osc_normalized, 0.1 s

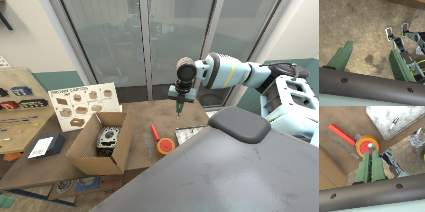R 353 -351 292, 0 0 -100, -77 -63 0, 4. L 376 295 282, -1 -2 -100, -49 -87 2, 70. Base. Head -35 42. Camera 93 -48 661, 61 -43 -66, -57 -82 0

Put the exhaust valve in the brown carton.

[0.045, 0.170, 0.012, -0.016, 0.016, 0.028, 0.91, 0.000, 0.000, 0.000, 0.000, 0.000, 0.000, -0.27, 0.000, 0.000, 0.000, 0.000, 0.000]
